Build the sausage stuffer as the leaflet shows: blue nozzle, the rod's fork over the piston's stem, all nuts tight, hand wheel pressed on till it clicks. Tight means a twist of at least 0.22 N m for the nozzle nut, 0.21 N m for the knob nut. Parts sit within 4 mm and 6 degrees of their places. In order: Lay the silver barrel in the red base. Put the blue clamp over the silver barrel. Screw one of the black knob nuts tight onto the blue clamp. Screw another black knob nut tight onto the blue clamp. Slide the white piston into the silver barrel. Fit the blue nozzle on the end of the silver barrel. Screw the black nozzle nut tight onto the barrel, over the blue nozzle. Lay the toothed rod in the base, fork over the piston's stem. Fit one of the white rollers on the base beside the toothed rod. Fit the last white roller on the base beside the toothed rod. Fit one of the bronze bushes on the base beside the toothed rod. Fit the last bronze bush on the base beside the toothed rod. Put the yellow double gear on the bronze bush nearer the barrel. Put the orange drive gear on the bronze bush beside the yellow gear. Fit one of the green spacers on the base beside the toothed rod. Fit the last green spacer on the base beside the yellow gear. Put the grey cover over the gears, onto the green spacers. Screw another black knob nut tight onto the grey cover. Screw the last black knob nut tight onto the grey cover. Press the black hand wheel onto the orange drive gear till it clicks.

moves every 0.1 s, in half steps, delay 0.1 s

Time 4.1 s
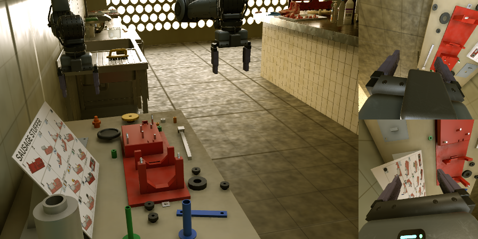C521 R414593542500600500598500520094e382545626 L538579545500600500402500480094e507536627

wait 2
L502502504496500499500
L503506508491498495500
L503510511487498493500
L502510516483498492500
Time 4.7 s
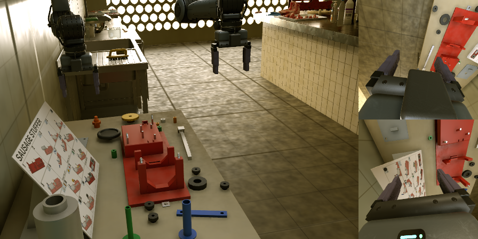C521 R414593542500600500598500520094e382545626 L538580546503600494402502479094e506538632

L502506521477498489500e497532574
L496502524473500488500e496532589
L488494527468502487500
L481482529467504485500
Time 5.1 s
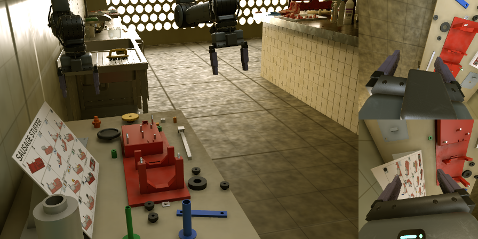C521 R414593542500600500598500520094e382545626 L537580552512596474403506478094e505545650

L473472532467506488500
L467464532469508490500e487510598
L464460532470508491500
L464458532471506492500
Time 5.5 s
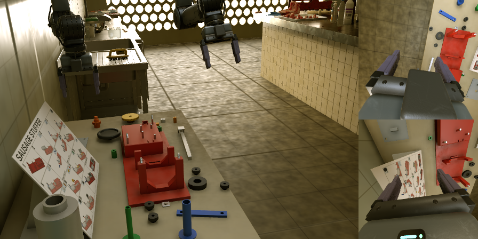C521 R414593542500600500598500520094e382545626 L530573559518585451402510481094e503547672

L468458528476506496500e494494571
L475466521481504496500e485494551
L482476513487502499500e490496534
L490488507494502500500e499498518
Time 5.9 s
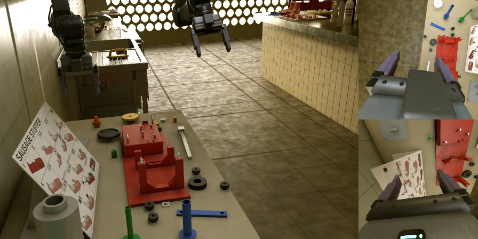C521 R414593542500600500598500520094e382545626 L524565564518577439402510483094e502546684

L499496501e500500506
L499498499e497500500
L500500500e497500500
Le499500501
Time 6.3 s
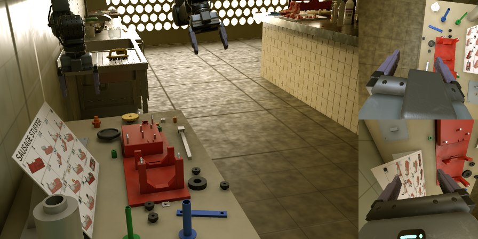C521 R414593542500600500598500520094e382545626 L524564564518577438402510483094e502546685

Le499500501
hold
B501500503
B506498513
B515496528
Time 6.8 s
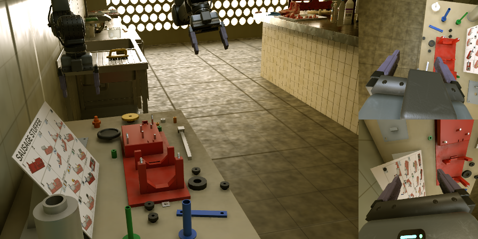C521 R417593540500600500597500522094e382545624 L527565565520577439402510481094e501546685

B523494543
B529493555
B533492563
B535492567
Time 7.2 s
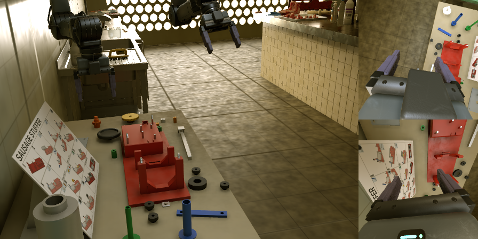C521 R439593525500600500592500539094e389545604 L543564569530577443407510464094e497546683

B534492566
B530493560
B525494550
B518496536
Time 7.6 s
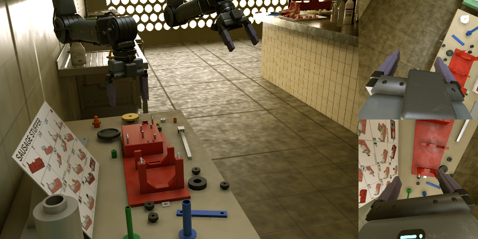C521 R462593516500600500585500553094e402545583 L557564575539577448414510450094e493546680

B510498520
B505498509
B506495513
B512490529
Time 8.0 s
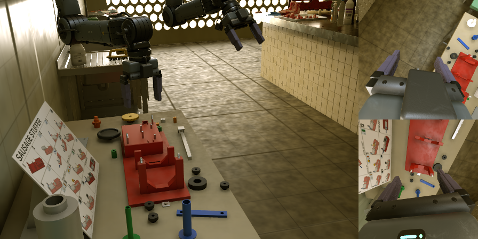C521 R469593514500600500582500557094e405545578 L561565578541577451417510446094e492546679

B519486546
B525482558
B528480564
B530480567
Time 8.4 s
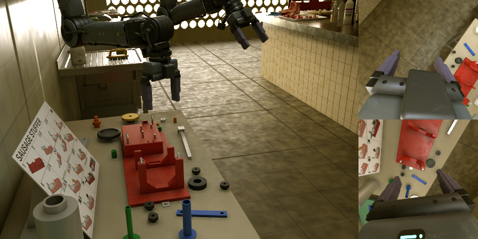C521 R489593508500600500571500570094e416545561 L569564587549577458427510433094e484546675

B529480565
B526482559
B521485548
B514490534
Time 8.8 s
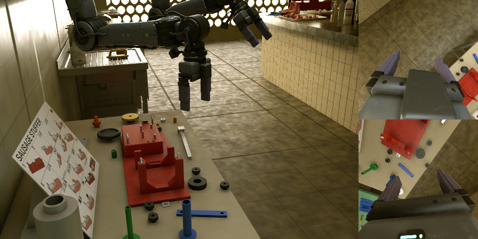C521 R512593505500600500558500582094e430545544 L576564597556577468440510420094e476546669

B507495517
hold
hold
hold
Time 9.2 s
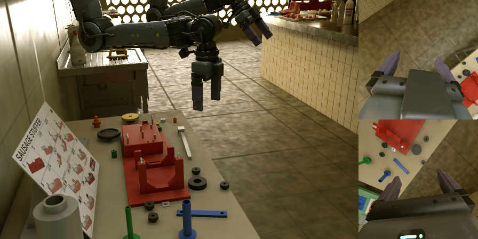C521 R515593506500600500555500583094e433545542 L577564600557577469443510419094e476546668

hold
hold
R500504500 L500504500
R500516500e500516500 L500516500e500516500
R500530500e500532500 L500530500e500532500
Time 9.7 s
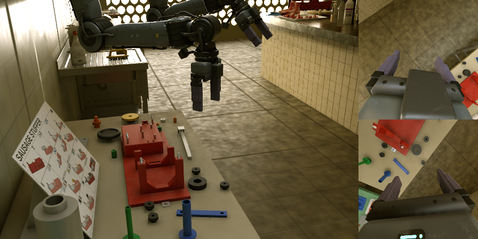C521 R515596506500600500555500583094e433546542 L577567600557577469443510419094e476547669

R499542501e500540500 L499542501e500540500
R500550500e500540500 L500550500e499540504
R500550500e500542500 L500550500e500540503
R500542500e500542500 L500542500e500540500
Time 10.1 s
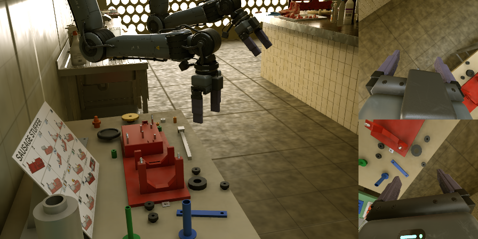C521 R515605506500600500555500583094e433555542 L577577600557577469443510419094e476556669

R500538500e500540500 L500538500e500540500
R500538500e500540500 L500538500e500540500
R500540500e500540500 L500540500e500540500
R500540500e500540500 L500540500e500540500
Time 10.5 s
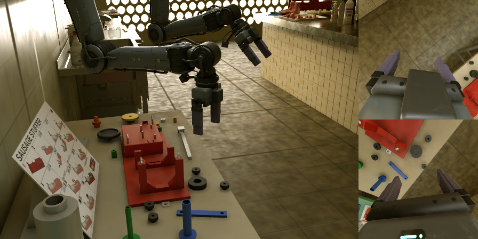C521 R515614506500600500555500583094e433564542 L577585600557577469443510419094e476565669

R500538500e500540500 L500540500e500540500
R500538500e500540500 L500540500e500540500
R500534500e500540500 L500534500e500540497
R500520500e501534499 L500520500e500536494
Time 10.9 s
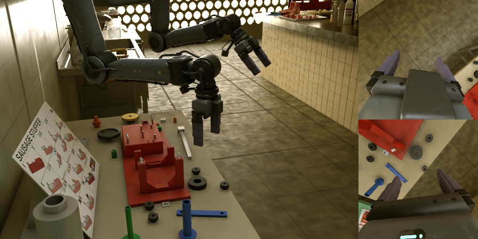C521 R515623506500600500555500583094e433573542 L577594600557577469443510419094e476573669

hold
hold
hold
hold
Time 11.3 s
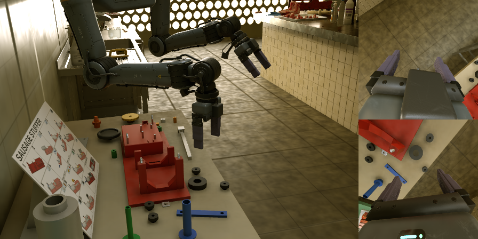C521 R515623506500600500555500583094e433575542 L577594600557577469443510419094e476576668

hold
R497504489493488504500
R492508476486474509500
R488510464479462513500
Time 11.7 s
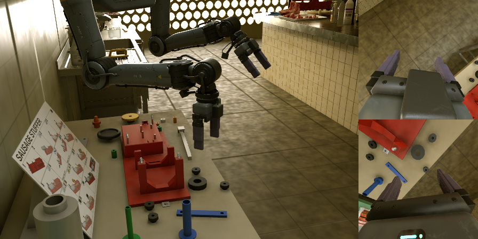C521 R514624502496600492543509590094e432575538 L577595600557577469443510419094e476576668

R482512455472452518500
R474516448471448522500
R469518443473448526500
R460520438474450531500
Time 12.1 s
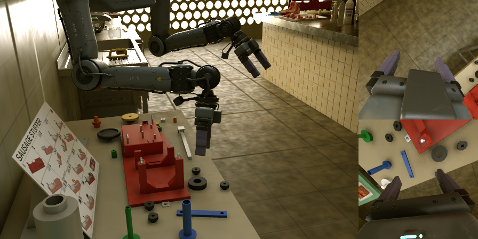C521 R508628490486593467502534594094e427572523 L577595600557577469443510419094e476576668

R448522432476452532500
R437522427477454536500
R428522424479456537500
R427516423481462537500
